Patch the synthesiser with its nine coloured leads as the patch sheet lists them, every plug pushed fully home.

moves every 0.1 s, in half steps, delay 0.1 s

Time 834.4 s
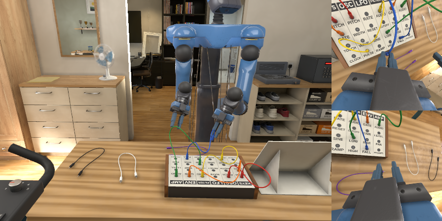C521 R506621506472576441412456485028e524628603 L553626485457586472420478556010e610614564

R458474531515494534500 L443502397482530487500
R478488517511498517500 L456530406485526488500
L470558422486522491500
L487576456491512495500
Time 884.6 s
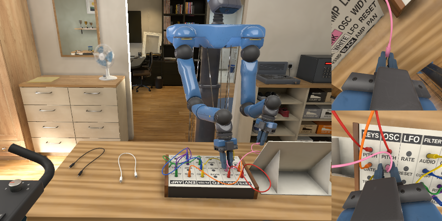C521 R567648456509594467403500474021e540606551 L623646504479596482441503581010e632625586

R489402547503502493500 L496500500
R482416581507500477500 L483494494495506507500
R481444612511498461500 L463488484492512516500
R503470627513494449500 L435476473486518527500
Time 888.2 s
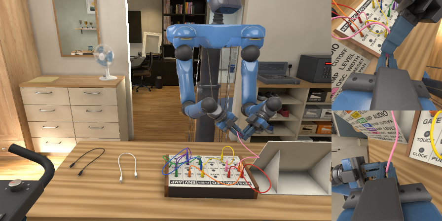C521 R592626491574566490434571476010e532618569 L594631493433570476466500594010e632623580

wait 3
R499498502
hold
R497498501
hold
hold
L500500500500500500516
hold
hold
L502500501
R500498500
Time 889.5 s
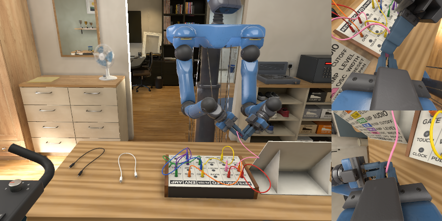C521 R591626491574566490433571476010e532619569 L593631493433570476466500594013e632623580

hold
R498498499 L502498501
R487488495499500502500 L519490507
R472482485497502507500 L534484513498502495500
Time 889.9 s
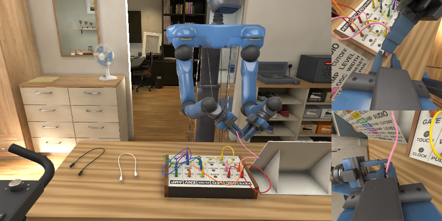C521 R591626491574566490434571476010e532618568 L594631493433570476466500594026e632624580

R447488460487502527500 L525504518482516474500
R422496440480502548500 L507530520467530453500
R402492431477506560500 L493544519460540442500
R390486430477508566500 L485544516460544438500
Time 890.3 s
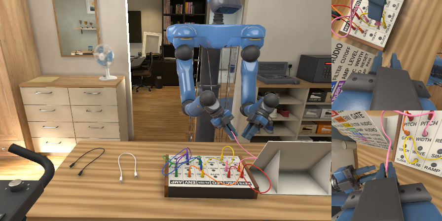C521 R577623481555581481418549470010e532615562 L599634497448581472484523596026e632624583

R385480437481510568500 L485534516460546436500
R391488448485512561500 L490524515463548434500
R431536467491508540500 L496514516467548436500
R473586486497504518500 L499504515471544442500
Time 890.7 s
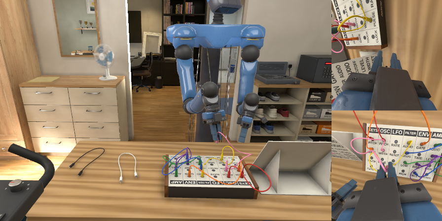C521 R554622468513594467404505473010e534609554 L596641501478589460535545582026e628626591

R494596498 L500498511478534455500
R499582504 L500496506486522469500
R500560506 L501496503493512485500
R500538504
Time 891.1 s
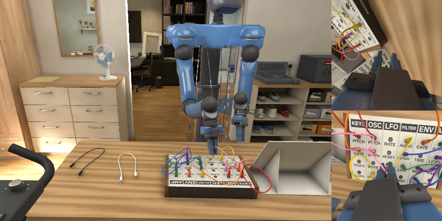C521 R552641467509594467403500474010e533613559 L596640503495587451565540564026e627627596

R501518503
hold
hold
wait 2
R500506500
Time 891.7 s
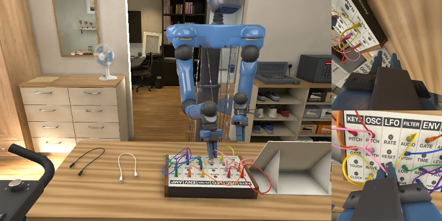C521 R552644468509594467403500474010e533615562 L596640503495587450566540564026e627627596

R500512500498500499500
R500514500
R500512500
R500510500
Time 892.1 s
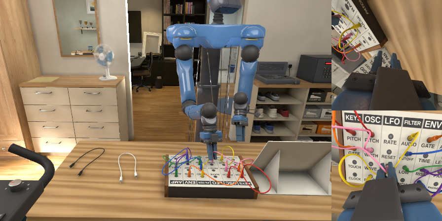C521 R552647468509594466403500474010e533615563 L596640503495587450566540564026e627627596

R499510502
hold
R500506500
hold
hold
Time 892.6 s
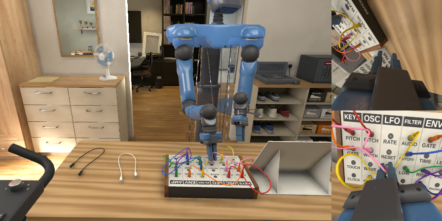C521 R552648468509594466403500474010e532616563 L596640503495587450566540564026e627627596

R500510500
R499516502
R499522502
R499526504
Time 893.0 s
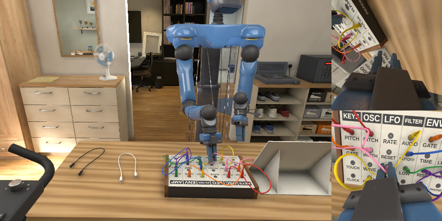C521 R552649468509593466403500474010e532616563 L596640503495587450566540564026e627627596

R498532506
R498538506
R497542507
R497536507
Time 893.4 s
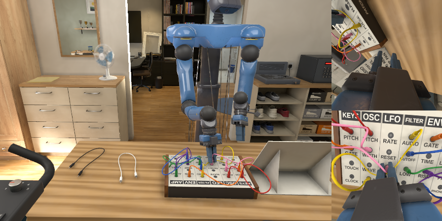C521 R552650468509593464403500474010e532616564 L596640503495587450566540564026e627627596

hold
hold
R499520504
R500504500508500501511
R500502500
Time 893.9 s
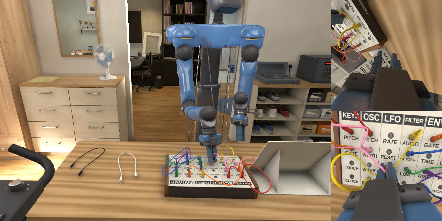C521 R552650468510593464403500474010e532616564 L596640503495587450566540564026e627627596

hold
R497500501
hold
hold
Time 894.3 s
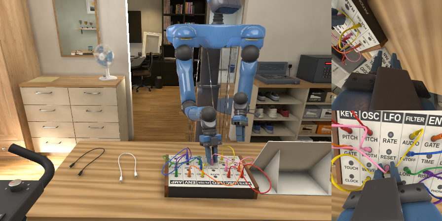C521 R552650468509594467403500474021e532616563 L596640503495587450566540564026e627627596

R502498501
R501482503
R498460506497500501500
R495430513
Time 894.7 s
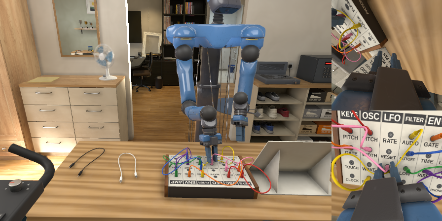C521 R552649468509594467403500474021e532616563 L596640502495587450566540564026e627627596

R493410523496500499500
R493400529
R492406533498500499500
R493428529
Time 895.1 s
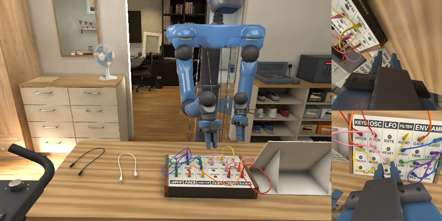C521 R551631473509593464403500474021e532615562 L596640503495587450566540564026e627627596

R495454524
R498478512500500500500
R499492504
hold
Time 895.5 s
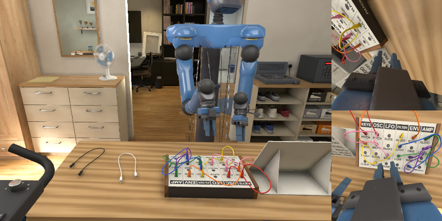C521 R550619477510592463403500474021e533614561 L596640503495587450566540564026e627627596

R500500500
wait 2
B500498500
B500493500
B500486500
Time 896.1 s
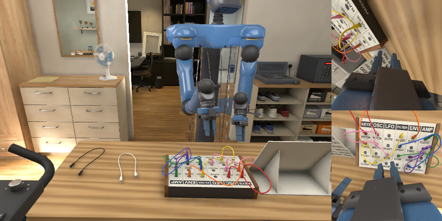C521 R549619477510593463403500474021e532614561 L596640503495587450566540564026e627627596

B500478500
B500471500
B500465500
B500459501
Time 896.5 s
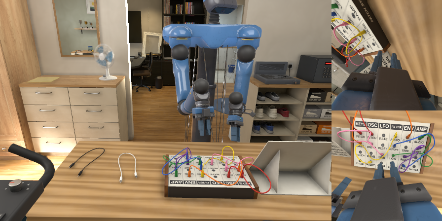C521 R541619477509593463403500474021e523614561 L587640503495587450566540564026e618627596

B500454501
B500449501
B500445500
B499442500
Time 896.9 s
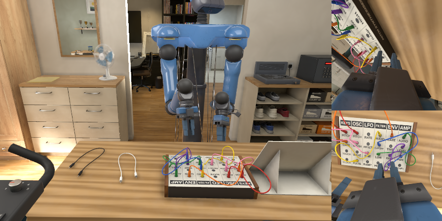C521 R521619477509593463403500474021e504614561 L567640503495587450566540564026e598627597

B499440500
B500439501
B500438501
B500439501
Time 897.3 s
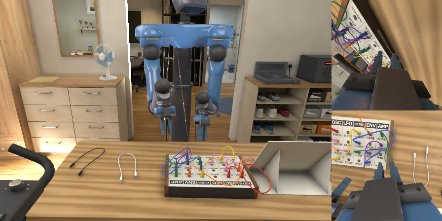C521 R494619478510593463403500474021e477614561 L540640503495587450566540564026e571627597

B500440500
B500442500
B500444500
B500448501
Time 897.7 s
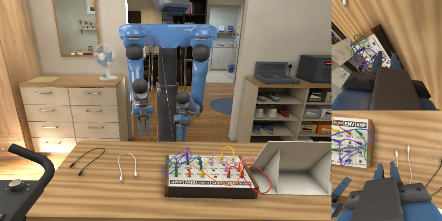C521 R467619478510593464403500474021e450614561 L514640503496587450566540564026e545627597

B500453501
B499458500
B499464500
B500471500
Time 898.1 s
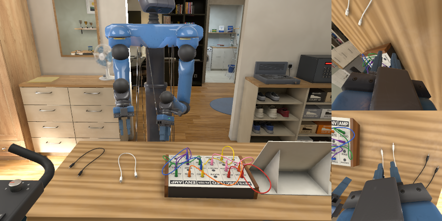C521 R446619478510593464403500474021e429614561 L492640503496587450566540564026e523627597

B500477500
B500484500
B500491500
hold
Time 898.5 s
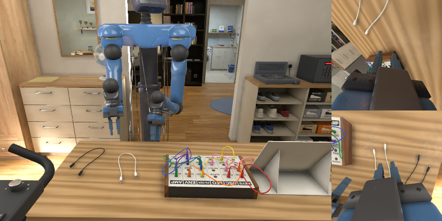C521 R435619478510593464404500474021e418614561 L481640503496587450566540564026e512627597

hold
hold
hold
hold
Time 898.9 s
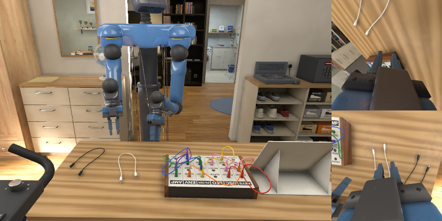C521 R435619478510593463404500474021e418614561 L481640503496587450565540564026e512627597

hold
hold
hold
hold
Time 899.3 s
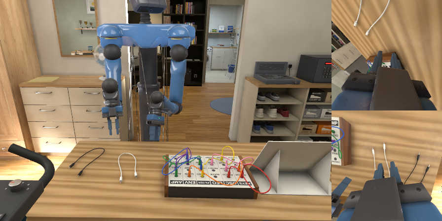C521 R435619478510593464403500474021e417614561 L481640503496587450565540564026e512627597

R496504499496488505507 L490512486494502489500
R489510496489472513500 L475526465487504473500
R477516493483452523500 L450536445477512455500
R471518491477436532500 L432540431465522440500
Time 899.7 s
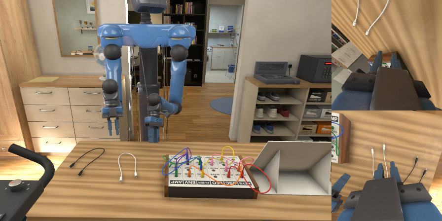C521 R434620477509592461407494464024e417615562 L479643499503584446570537561026e510627596

R467520492473430537500 L421538431460534436500
R469520492474428541500 L423532439461540438500
R471520493474430546500 L437522457471536453500
R473518492474436546500 L454514476482528469500
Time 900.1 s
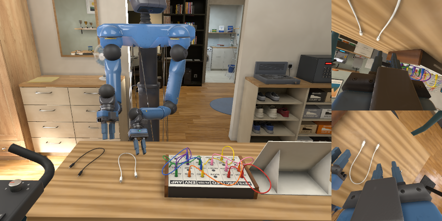C521 R427625475509586449442463428028e414620571 L463652484522560423593511536026e502625590

R481512495479452537500 L476508491490516486500
R485508499488470525500
R492504499495486513500
hold
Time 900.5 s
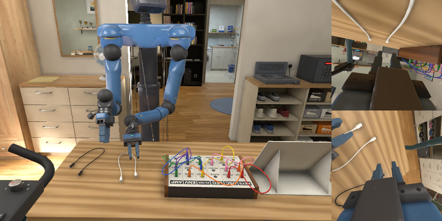C521 R423628474507579440484441421028e412623578 L457654481520550416597500523026e499624590

hold
R502500501500500500500
L500500496
L503510482
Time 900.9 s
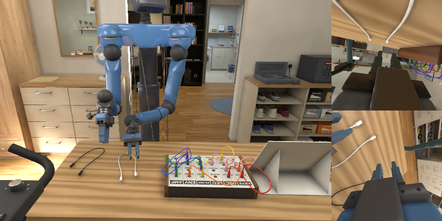C521 R422628474506579439487440421028e412623578 L457654481519550416597500522026e500624590

L507522464
L512536445500498500500
L516546435
L511542453
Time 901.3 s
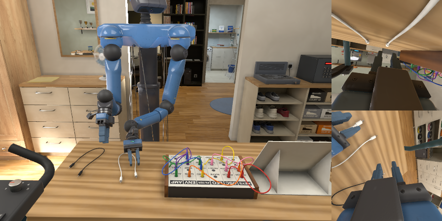C521 R422628474506579439487440421028e412623578 L459660472520550416597500523026e497623585

L507532477
R499498502 L503520493
L501510498
hold
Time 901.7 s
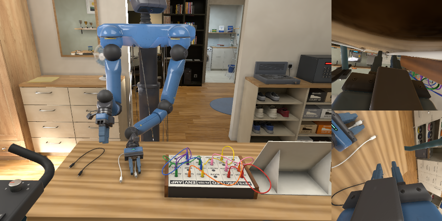C521 R422628474506579439487440421028e412623578 L460666467520550416597500523026e495620579

hold
hold
L500502500500500500474
hold
hold
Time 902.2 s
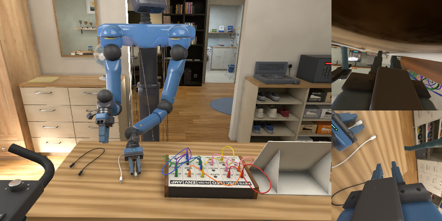C521 R422628474506579439487440421028e412623578 L460666467520550416597500523026e495620579

hold
hold
hold
hold
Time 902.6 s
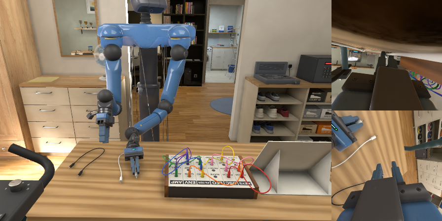C521 R422628474506579439487440421028e412623578 L460666467520550416597500523010e495620579

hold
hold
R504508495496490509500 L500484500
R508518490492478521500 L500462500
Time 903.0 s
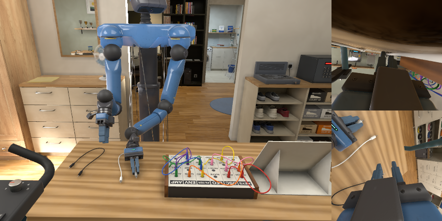C521 R422628474506579439488440421028e412623578 L460666467520550416597500523010e495620579

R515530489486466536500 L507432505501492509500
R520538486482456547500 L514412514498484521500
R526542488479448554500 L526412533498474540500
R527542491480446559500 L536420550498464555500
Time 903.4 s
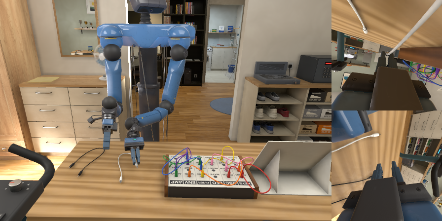C521 R426636471502573432529434430028e412624582 L462651469521552417594512531011e497621581

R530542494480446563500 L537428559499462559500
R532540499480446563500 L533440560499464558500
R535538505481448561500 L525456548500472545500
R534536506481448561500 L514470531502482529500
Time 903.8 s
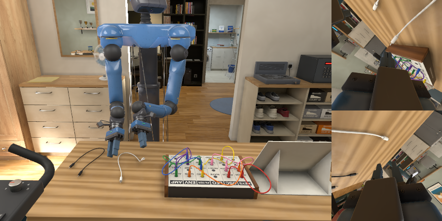C521 R433645470500563422580453463028e413626590 L469636481518560422570549553000e503625589

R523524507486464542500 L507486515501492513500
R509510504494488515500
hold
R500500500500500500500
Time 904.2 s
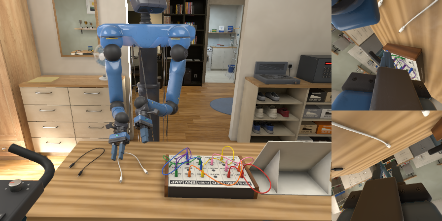C521 R437649471502556417595473484028e412627595 L471633484516562423562554557000e504625591

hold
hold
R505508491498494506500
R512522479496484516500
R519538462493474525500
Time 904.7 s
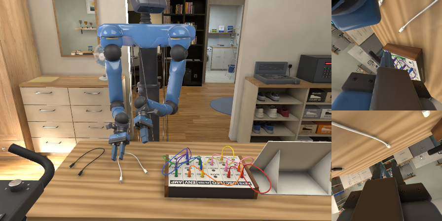C521 R438650470503556417596474486028e413627595 L471633484516562423562554557000e504625591

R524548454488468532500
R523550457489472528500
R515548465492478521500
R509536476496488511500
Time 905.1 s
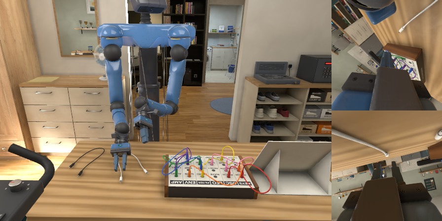C521 R442660461509551415600494507028e414625588 L471633484516562423562554557000e504625591

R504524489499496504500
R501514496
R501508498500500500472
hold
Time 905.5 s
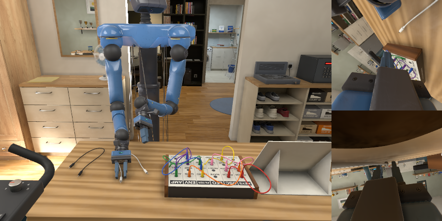C521 R443666458511550414599500513028e415624584 L471633484516562423562554557000e504625591

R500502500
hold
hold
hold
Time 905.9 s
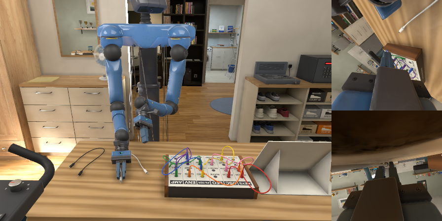C521 R443666458511550414599500513011e415624584 L471633484516562423562554557000e504625591

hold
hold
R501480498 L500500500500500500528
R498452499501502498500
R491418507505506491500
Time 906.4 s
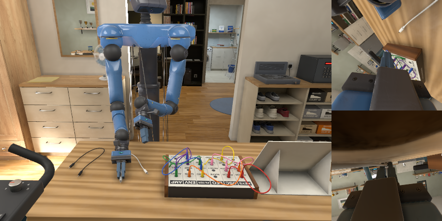C521 R443665458511550414599500513010e415624584 L471633484516562423562554557000e504625591

R480396520513510483500 L500500500501500498500
R472386539520514469500 L496512500504498491500
R469388554526516461500 L489528500507498481500
R468394561528510461500 L481548499514496464500
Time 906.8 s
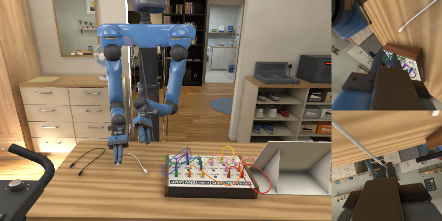C521 R440644462512556418599486505010e414625587 L471635484519562424563551558028e503625590

R471402560526504465500 L475564499517494449500
R480424548521498474500 L471566498515496444500
R487450534513496483500 L472560500511498444500
R495474518 L480542503508500456500
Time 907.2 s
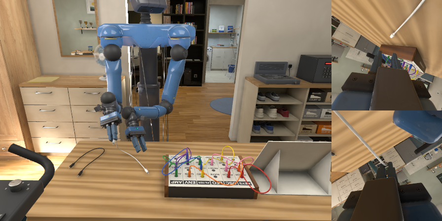C521 R434623475525565429592461496010e411625585 L465647484542559432574521564028e494621583

L488524504504502472500
L495512502501502487500
hold
hold
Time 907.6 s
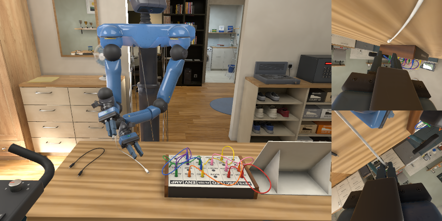C521 R433620477527566430591458496010e411625584 L462654484555550433577500564028e487618579

L500500500502500501500
hold
L500498500500500500500
hold
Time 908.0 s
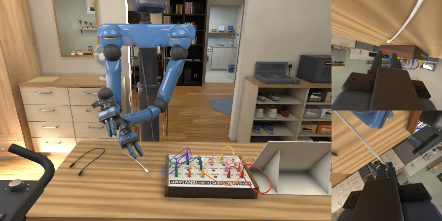C521 R433620477527566430591459496010e411625584 L462654484555550433577500564028e487618579

L507506494500502500500
L520516482500508500500
L536530469500516500500
L548544458500520500500
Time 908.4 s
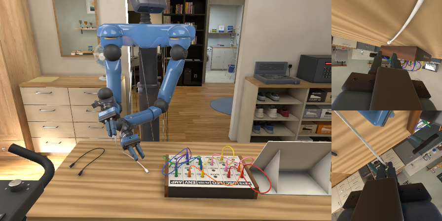C521 R433620477527566430591458496010e411625584 L465656481552550431580500561028e488618579

L545546461500518500500
L527538474
L509526486
L501514496
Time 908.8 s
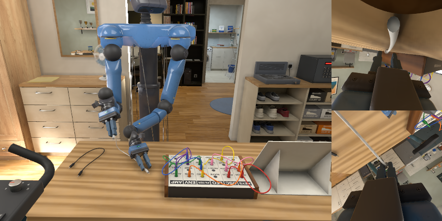C521 R433620477527566430591459496010e411625584 L473665474545550426585500552028e494620580

L500506500
hold
hold
R500500500
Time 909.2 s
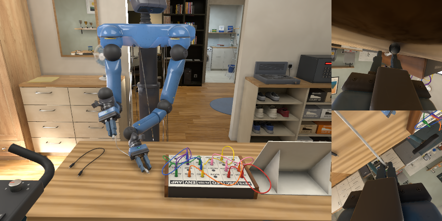C521 R433620477527566430591459496010e411625584 L473666474545550426585500552028e494620579

L499502502500500500472
hold
hold
hold
hold
